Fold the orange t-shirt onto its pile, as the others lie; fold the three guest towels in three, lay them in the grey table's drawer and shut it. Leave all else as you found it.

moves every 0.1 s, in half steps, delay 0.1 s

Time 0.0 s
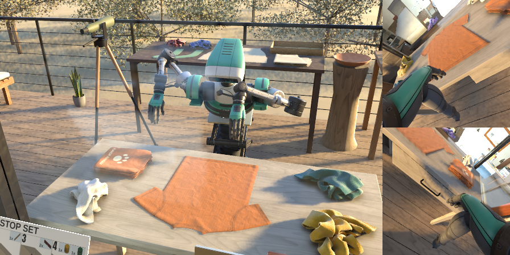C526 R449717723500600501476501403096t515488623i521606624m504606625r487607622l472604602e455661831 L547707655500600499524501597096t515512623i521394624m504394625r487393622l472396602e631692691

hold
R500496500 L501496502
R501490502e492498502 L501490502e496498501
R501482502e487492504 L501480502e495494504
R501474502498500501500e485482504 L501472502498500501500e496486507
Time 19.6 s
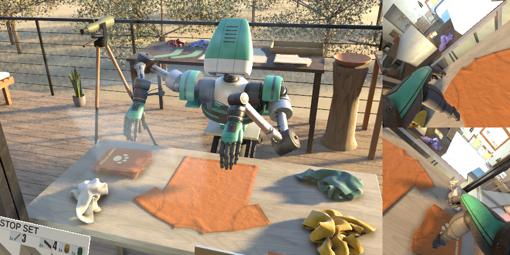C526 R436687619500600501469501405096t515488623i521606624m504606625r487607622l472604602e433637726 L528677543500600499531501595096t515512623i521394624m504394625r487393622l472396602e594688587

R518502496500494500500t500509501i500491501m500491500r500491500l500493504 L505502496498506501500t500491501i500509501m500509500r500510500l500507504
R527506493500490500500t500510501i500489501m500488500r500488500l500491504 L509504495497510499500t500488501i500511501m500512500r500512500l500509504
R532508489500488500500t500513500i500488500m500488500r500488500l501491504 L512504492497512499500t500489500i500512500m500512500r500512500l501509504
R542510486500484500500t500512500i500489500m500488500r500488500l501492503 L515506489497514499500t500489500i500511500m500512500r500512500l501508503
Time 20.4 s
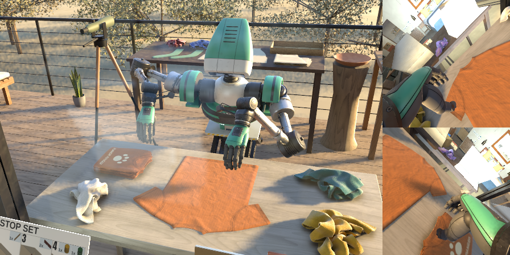C526 R453692613500600501493501400048t515515624i521579626m504579625r488579622l473580609e426645717 L534680539501600495550504586054t515488624i521418626m504419625r488420622l473416609e601691589

R580522476497468499500t500508499i500495499m500497499r500495500l500496500 L527520479494528500500t499500500i500503500m500503500l500503500
R582522475499468498500t500499500i500497500m500498500l500497500e466656402 L525520479493530498500t500496500i500505500r500503500l500504500
R582520475500468500500t500503500i500497500m500497500r500497500e484664387 L523522480493530498500t500499500i500503500m500504500
R587520476500466500500t501512498i500493499m500496499 L524524482493530498500t501487498i500506499
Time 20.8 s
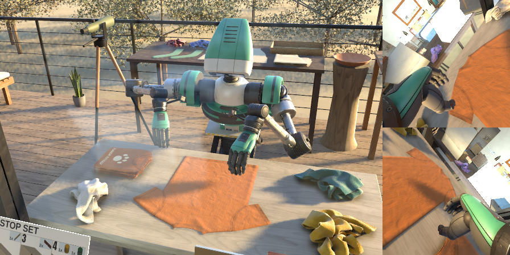C526 R468696609500600500513500401040t515519624i521574625m504575625r488574622l472576609e420664705 L539684535500600490566507575048t515485624i521422625m504421625r488422622l473420609e607694590

R587520478500464500500t500501500i500499500m500499500 L525524481494530500500t500499500i500502500m500502500
R587520478500466500500t500506499i500496500m500498500 L526526483494528500500t500493499i500504500m500503500
R584520479500466500500t499495501i500503501m500500501 L524526482493528498500t500505501i500498501m500501501
R585520483500468500500i500502500 L520528483493530498500
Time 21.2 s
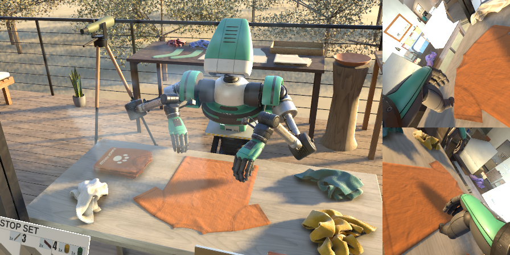C526 R488701603500600501541501409030t515525624i521570625m504572625r488573622l472575609e424689679 L544690530499599485582510556037t515478624i521426625m504425625r488423622l473421609e614697593

R584520487499468498500t500496501 L520528483495530497500i500498500m500499500
R585520491497468499500 L520528483496530499500t500502500
R587518495498468501500 L520528483494530500500
R590518500500470500500 L518532486493530498500
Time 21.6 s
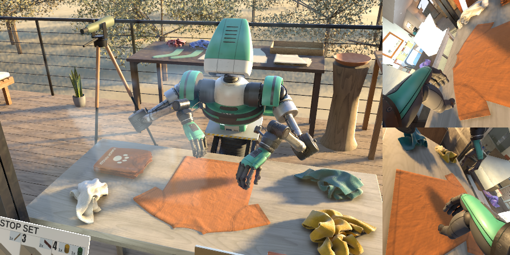C526 R504705601500600500559500419036t515522625i521572625m504572625r488573622l472575609e429694668 L548696527496598482592511539043t515482624i521424625m504424625r488423622l473421609e616698594

R589518502499470498500 L518532486493528498500
R588520505499468498500 L518530486493528498500
R582518507500470500500 L517528486493528498500
R552510504500482500500 L510518492496518499500
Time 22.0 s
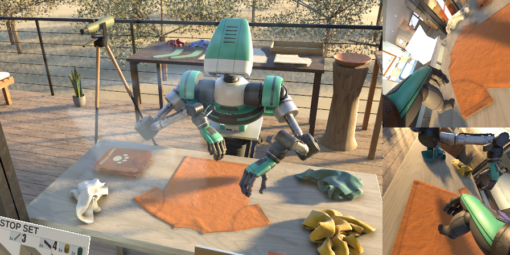C526 R525709602499600500578501437036t515521625i521572625m504572625r488573622l472575609e441700652 L552703523493597477598510515043t515482624i521424625m504424625r488423622l473421609e618699596

R520502502
L498500501
hold
R498500501
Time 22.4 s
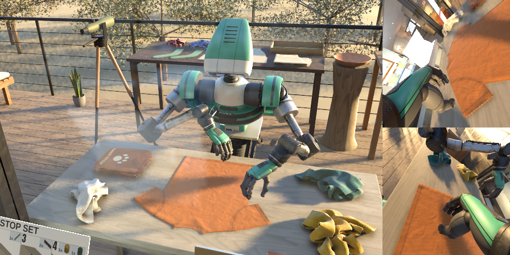C526 R528710602500600500579500439036t515521625i521572625m504572625r488573622l472575609e443701651 L552704522492597477599511512043t515482624i521424625m504424625r488423622l473421609e618699596

hold
Re490484501
Re474458498
Re465440497
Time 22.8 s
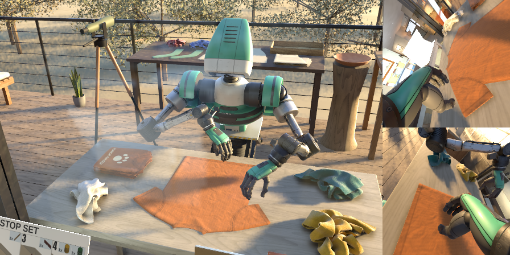C526 R528710602500600500579500439036t515521625i521572625m504572625r488573622l472575609e440697651 L552704522492597477599511512043t515482624i521424625m504424625r488423622l473421609e618699596

Re466436499
Re470434499
Re475434500
Re479436501
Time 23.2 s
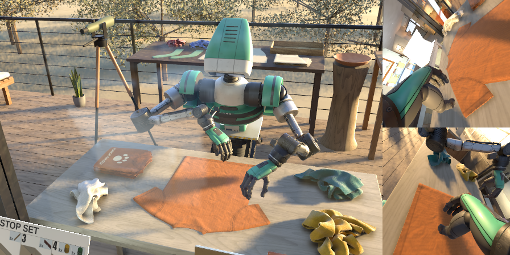C526 R528710602500600500579500439036t515521625i521572625m504572625r488573622l472575609e435686650 L552704522492597477599511512043t515482624i521424625m504424625r488423622l473421609e618699596

Re485436499
Re488452502
hold
R500498500
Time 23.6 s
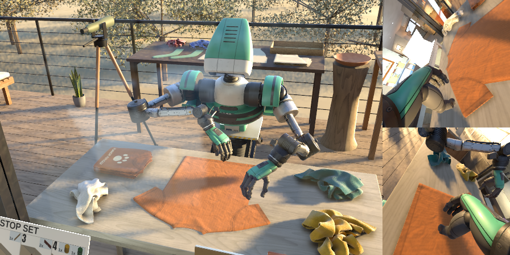C526 R528710602500600500579500439036t515521625i521572625m504572625r488573622l472575609e432674650 L552704522492597477599511512043t515482624i521424625m504424625r488423622l473421609e618699596

hold
hold
Le508494498
Le524480496
Le538464494
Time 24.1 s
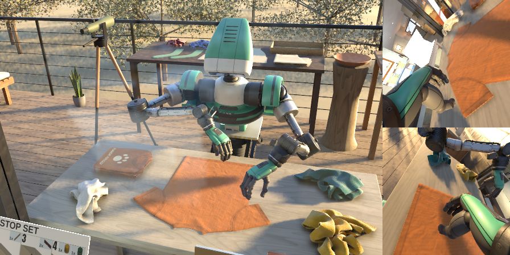C526 R528710602500600500579500439036t515521625i521572625m504572625r488573622l472575609e431673650 L552705522493597477599510512043t515482624i521424625m504424625r488423622l473421609e620697596

L503498501500500500500e541456495
Le539456496
Le535454497
L500500500e528454497
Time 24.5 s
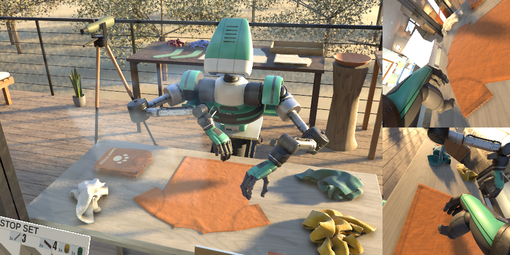C526 R528710602500600500579500439036t515521625i521572625m504572625r488573622l472575609e431673650 L552704523493597477599510512043t515482624i521424625m504424625r488423622l473421609e627690595

Le525454498
Le523458499
hold
hold
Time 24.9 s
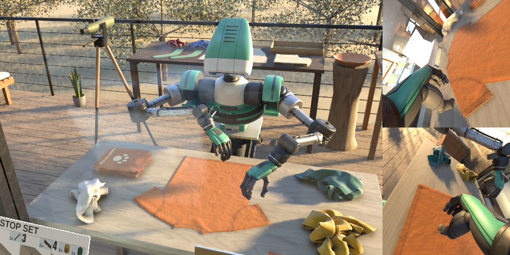C526 R528710602500600500579500439036t515521625i521572625m504572625r488573622l472575609e431673650 L552704522493597477599510512043t515482624i521424625m504424625r488423622l473421609e632680595

hold
hold
R516500503500496500500 L503504497500504500500
R535502505500492500500 L506508494497510499500
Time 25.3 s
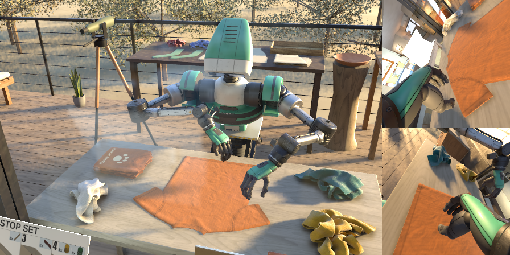C526 R528710602500600500579500439036t515521625i521572625m504572625r488573622l472575609e431673650 L552704522493597477599510512043t515482624i521424625m504424625r488423622l473421609e633680595

R556506509500488500500 L510516491495518497500
R567508512500486500500 L513522487493522498500
R569514513500484500500e543504452 L510528486493524498500
R567518512498484501500 L509530489493524498500
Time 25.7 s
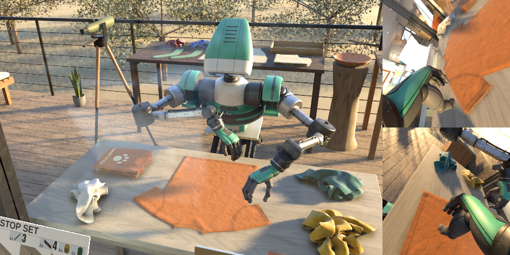C526 R540711604500600501585501447036t515521625i521572625m504572625r488573622l472575609e438675642 L554708520491596474600509498043t515482624i521424625m504424625r488423622l473421609e631681594

R561520512497484499500 L508534491493524498500
R556524511499484498500 L508534491493524498500
R550526511500484500500 L508536493492522496500
R545528510500484500500 L506536494493520498500
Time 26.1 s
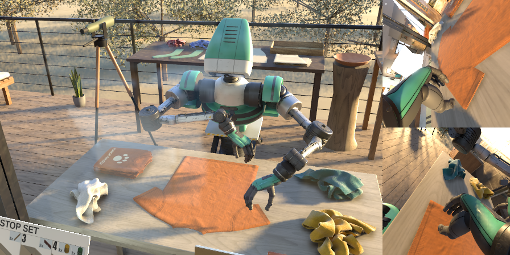C526 R554717607500600500591500459036t515521625i521572625m504572625r488573622l472575609e449678633 L556717517487595471597506478043t515482624i521424625m504424625r488423622l473421609e628684593

R537532509499486498500 L503536497495514497500
R530532507499490498500 L503534497497510499500e494504500
R521532506500492500500 L502530499497506499500
R516530505500492500500 L502524499497504499500
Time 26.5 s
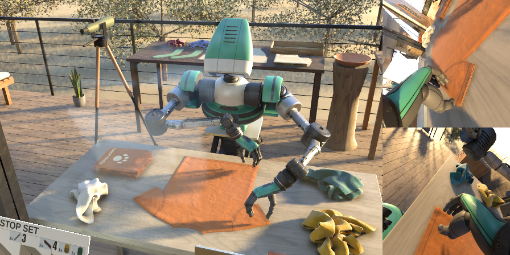C526 R560723608500600500594500466036t515521625i521572625m504572625r488573622l472575609e454681631 L557723517486594470595505470043t515482624i521424625m504424625r488423622l473421609e626686593

R511526503 L500522500500504500500
R507516502 L500514500500504500500
R503508501500498500500 L500506500
hold
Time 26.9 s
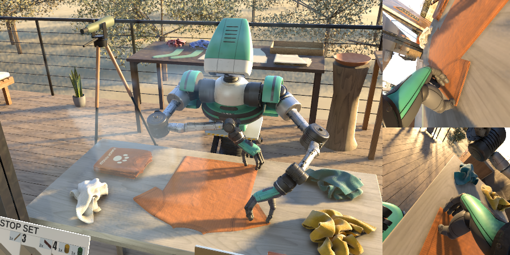C526 R563728609500600500595500469036t515521625i521572625m504572625r488573622l472575609e456683630 L557727516485594469594504467043t515482624i521424625m504424625r488423622l473421609e625687593

L501500502
hold
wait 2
R500502500 L500502500
R500504500 L499504498
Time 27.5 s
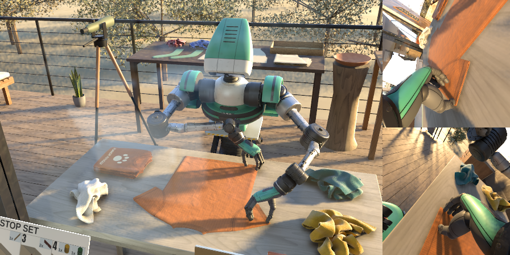C526 R563728609500600500595500469036t515521625i521572625m504572625r488573622l472575609e456684630 L557728517485594469594504467043t515482624i521424625m504424625r488423622l473421609e625687593

R500506500 L499506498
R500506500 L499506498t500501500
R500508500
hold
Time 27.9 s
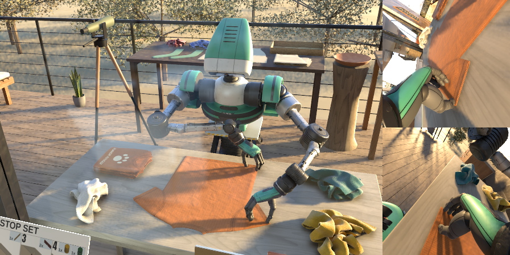C526 R563729609500600500595500469036t515521624i521572625m504572625r488573622l472575609e456684630 L557728516485594469594504468044t515482624i521424625m504424625r488423622l473421609e625687593

L499508498
R500506500
Lt500501501
Rm500501500
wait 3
Rt501505500i500496500m500496500r500495500l500495500 L499508498500500500500t500495500i500504500m500505500r500505500l500505500
R497506499501500502500m500495500 L497508499i500505500l500506500
R496506499i500496500r500495500l500495500 L496508499499500498500t501494500m500505500r500505500l500506500
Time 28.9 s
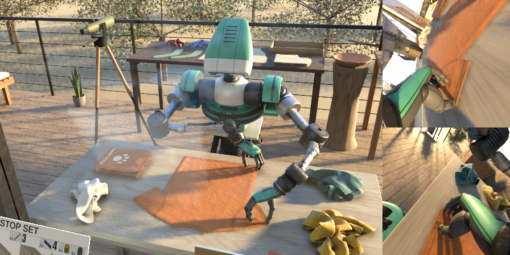C526 R563729609500600500595500469035t514522624i521572625m504572625r488572622l472574609e456684630 L557728516486594469595504468042t514482625i521425625m504425625r488424622l473422609e625687593

R496508501501500502500t500505500i500496500m500495500r500495500l500495500 L494508500501498496500t501494500i500505500m500505500r500505500l500505500
R494506502501500504500t500505500i500496500m500495500r500495500l500495500 L494508500t501494500i500505500m500505500r500505500l500505500
R494506500t500505500i500496500m500495500r500495500l500495500 L496508499t501494500i500504500m500505500r500505500l500505500
R494506500t501505500i500496500m500495500r500495500l500495500 L496510499499500498500t501494499i500504500m500505500r500505500l500505500
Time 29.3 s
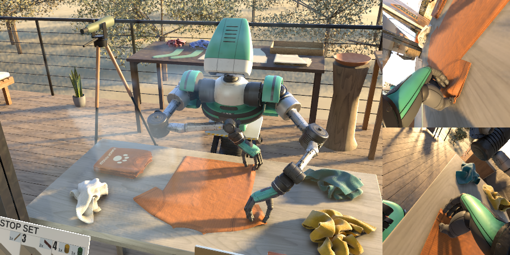C526 R562729609497600500595502470023t514527625i521566625m504564625r488564622l472566609e456683630 L555728517487594469595502468028t514475625i521430625m504433625r488432622l472431609e624687592

R494508500t501505500i500496500m500495500r500495500l500495500 L496510501t501494499i500504500m500505500r500505500l500505500
R494506502t500505500i500496500m500495500r500495500l500495500 L496508501t500495500i500504500m500505500r500505500l500505500
R494506502t500506499i500496500m500495500r500494500l500495500 L496510499i501504500m500505500r500505500l500505500
R494508500t500506500i500496500m500495500r500494500l500495500 L496510499t500497500i501504500m500505500r500505500l500505500
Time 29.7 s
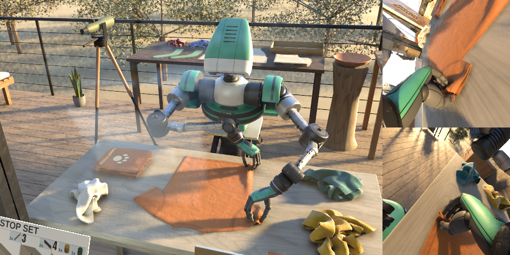C526 R561729610497600500595502470014t515531625i521562625m504559625r488559622l472561609e456683630 L554728517487594468595502468018t515469624i520434625m504438625r488437622l472436609e624687592

R494506500t501506500i500496500m500495500r500494500l500495500 L496510501t500495500i501503501m500505500r500505500l500505500
Ri500496500m500495500r500494500l501495500 L496510501t500495500i500503501m500505500r500505500l500505500
R496508501t500506500i500496501m500495500r500494500l501495500 L496510501t500495500i500504500m500505500r500505500l500505500
Rt500507499i500495500m500494499l500495500 L496510501t500495500i500505500m500506500r500505500l500505500
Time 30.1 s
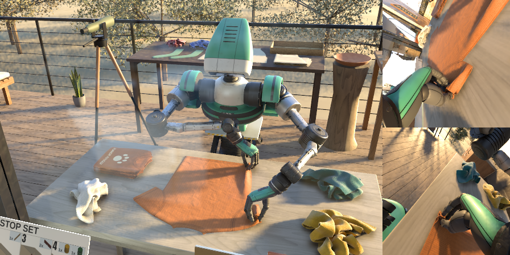C526 R560728610497600500595503470004t515536625i521557625m504553626r487551622l472554609e454683631 L553728517487594468595502468006t515464625i521440625m504445626r488444622l472443609e624687592

R497508499t500508499i500494499m500494499l500496500 Lt500494500i500505500m500506500r500506500l500505500
R497508499t501504499i500493499m500494499 L497510499i500505500m500506499r500506500l501505500
Ri500493499m500498499 Lt500492499i500506500m500505499r500505500
R497506499i500493498 L501512497t500494499i500506500
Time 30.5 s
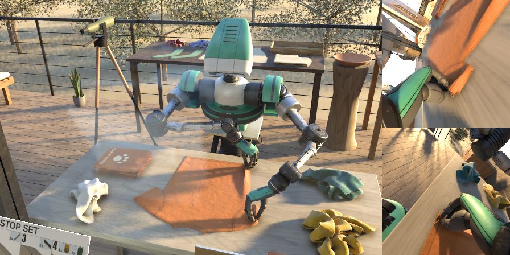C526 R560728610497600500595502470000t514536626i521553626m504551627r487548622l472549609e454683631 L552727518487594468595502468000t515461626i521444626m504450626r488451622l472450609e623687592

Rt502519494i499492497m501494497 Lt500491497i500503499l500501500
Rt504533486i498485493m501490495 Lt502474490i500512495m501509496
Rt506545475i498478488m502486492 Lt504460481i499519490m502513493
Ri499477488 Lt506453475i498522488m502514492
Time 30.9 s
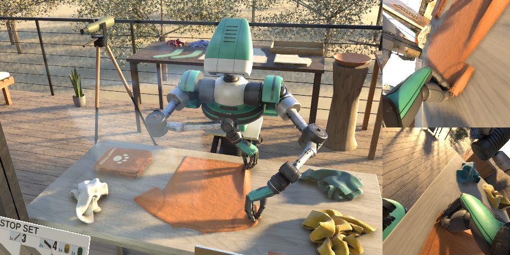C526 R559728610497600500595503470000t513538625i518552626m503551626r488548622l472549609e454683631 L552728518487594468595502468000t515461626i521448626m503451626r488453622l472451609e623687592

R500506500m503487493
hold
R500506500502500499500
Rt506540477 L501514502
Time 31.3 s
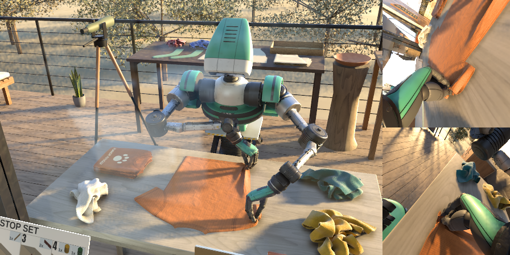C526 R559728610497600500595502469000t514542624i522553626m502549625r488547622l472549609e454683631 L552727517487594468595502469000t516457625i522444627m503452626r488453622l472451609e623687592

hold
hold
R501506502500500500500 L498510501
R499504503499500498500 L496504501501500496500
R499500503 L494498502498500494500
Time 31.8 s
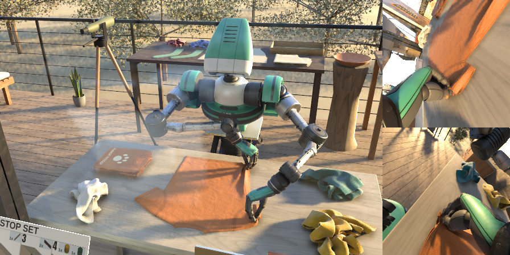C526 R559728610498600500595502469000t514543624i522553626m502549626r488547622l472549609e454684631 L552727517488594468595502469000t516457625i522444627m503452626r488453622l472451609e623687592

R498498501501500496500 L492490502498500494500
R496494501498500494500 L489478506498500494500
R495490504498500494500 L484470507498500492500t503465482i497523490m502511494
R495488504498500494500 L481468506498500492500t502473487i497518492m501509495
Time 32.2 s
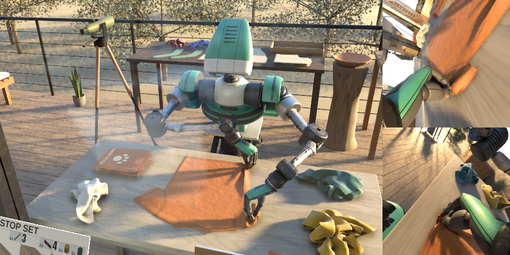C526 R559728610501600499595499469000t514543624i522554626m502550626r488547622l472549609e452684633 L550724518492594467595497469000t516456625i522443627m503452626r488453622l472451609e623685591

R495490504498500492500 L479470507497500490500t501479491i498515494m502507496
R492490502498500492500 L477472507497500490500
R492490502498500492500 L475474508497500490500
R492492502497500490500 L473474509497502490500
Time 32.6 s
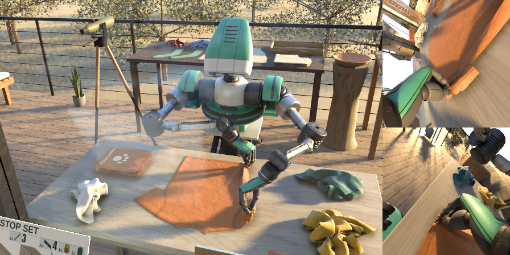C526 R558725610506600498595494469000t514544624i522554626m502550626r488547622l472549609e449684635 L547719519497594465595491469000t516456625i522443627m503452626r488453622l472451609e620683590

R490494503497500490500 L471474509496502489500
R489492504496500489500 L468476511496500489500
R489492504496500489500 L466478513496500489500
R487492504496500489500 L463478514496500489500
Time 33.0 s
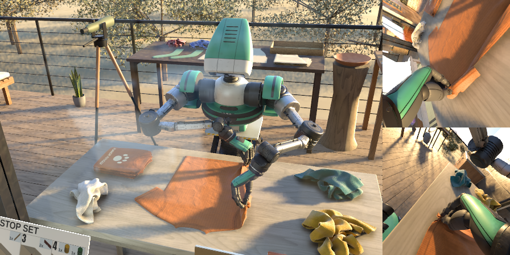C526 R556724611513599495594486470000t514544624i522554626m502550626r488547622l472549609e445686639 L541713521504593463593483469000t517456625i522443627m503451626r488453622l472451609e616680587

R487494506496500489500 L462480512496500489500
R487494506499500490500 L460480513496500489500
R487496504499500490500 L461482515496500489500
R489496504497500490500 L466486511495500491500
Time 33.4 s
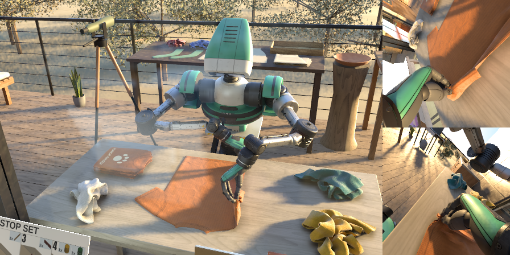C526 R554722612521598493593478470000t514544624i522554626m502550626r488547622l472549609e440687644 L533709524512591461592474469000t517456625i522443627m503451626r488453622l472451609e609676585

R489498506498500492500 L471488509498500492500e475482495
R492498502499500496500 L479492507498500494500
R494498502499500496500 L485494505499500496500
L492500502
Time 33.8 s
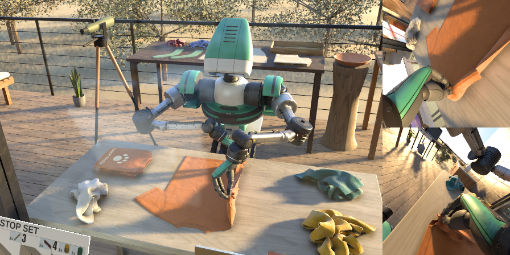C526 R551721612526596491591472470000t514544624i522554626m502549626r488547622l472549609e436687649 L526706526518589458590468470000t517456625i522443627m503451626r488453622l472451609e602673584

hold
hold
L501498502
hold
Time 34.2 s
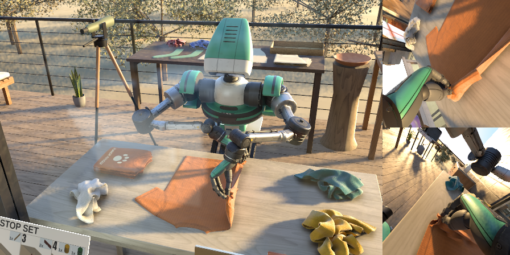C526 R551721612527596491591471471000t514544624i522554626m502549626r488547622l472549609e436687650 L526706526519589459590467470000t517456625i522443627m503451626r488453622l472451609e602673584

hold
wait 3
R498500501499500498500 L494500502499500498500
R496500501499500496500 L489500504498500494500
R492500502498500494500 L479500507496500493500
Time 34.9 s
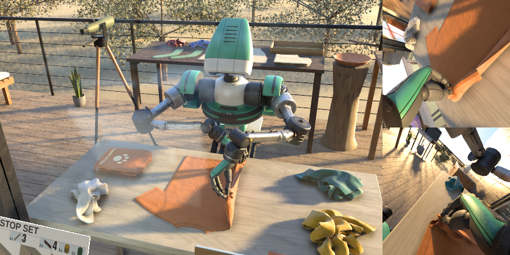C526 R551721612528596491591470471000t514544624i522554626m502549626r488547622l472549609e436688650 L525706526519589458589467470000t517456625i522443627m503451626r488453622l472451609e602673584

R491500505498500492500 L474502511494500489500
R489500506497500490500 L464504514495500485500
R487502504496500487500 L461506515494500483500
R485502505494500487500 L459510516494500483500
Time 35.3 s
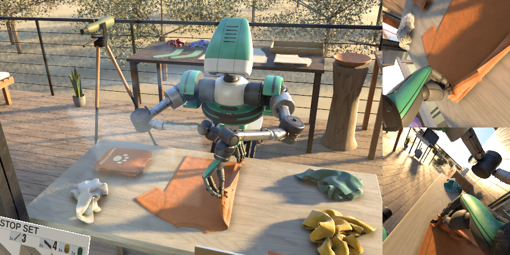C526 R549721613534593489589464471000t514544624i522554626m502550626r488547622l472549609e433688654 L519707528527585456586458471000t517456625i522443627m503451626r488453622l472451609e595671583

R485502507496500487500 L458512514493500484500
R487502506496500487500 L460514513493500484500
R487504504496500487500 L461514515493500484500
R487504506496500487500 L463516514494500483500
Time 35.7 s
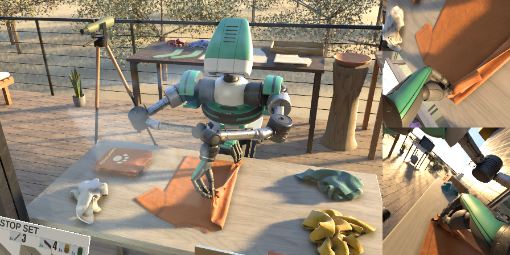C526 R547722614543589485585454473000t514544624i522554626m502549626r488547622l472549609e430689662 L511709531538579452580446474000t517456625i522443627m503451626r488453622l472451609e584669584

R489504504496500489500 L464520512494500483500
R489506504496500489500 L464524512495502485500
R489508504496500489500 L464530512495502485500
R489510504496500489500 L464534514495500485500e439494526
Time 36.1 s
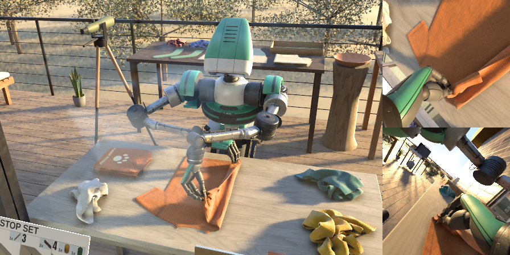C526 R544723615552584482580445474000t514544624i522554626m502549626r488547622l472549609e427688669 L502715534548571448571434476000t517456625i522443627m503451626r488453622l472451609e568669589

R489508504496500489500 L466536513493500485500e438492529
R489508504497500490500 L471530509494500487500t501477491i498516494m501508496
R492506502498500492500 L477526507494500489500t500479491i498515494m501507496
R497506503498500494500 L485520505498500492500
